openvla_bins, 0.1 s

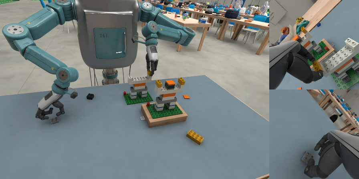R -379 131 649, -6 82 57, -87 24 -44, 16, tips 17 25 107, 17 69 108, 6 44 74. L 84 -95 759, -6 82 57, -29 -56 78, 14, tips 15 -26 124, 15 -67 125, 7 -44 63. Base. Camera 524, 6 -82 -57

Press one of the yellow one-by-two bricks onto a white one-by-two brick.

128 132 131 128 128 128 42 128 129 128 128 127 128 128 128 128 128 128 128 128 128 128 39 128 131 128 128 125 128 128 128 128 128 128 128
